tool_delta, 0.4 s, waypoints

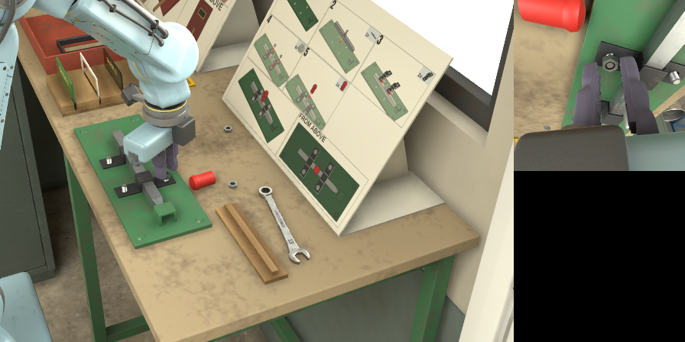R -121 710 967, 0 100 1, -56 1 -83, 17. Camera 1667, 1 60 80, 100 -2 0

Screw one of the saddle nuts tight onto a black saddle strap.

R494502500500500400500
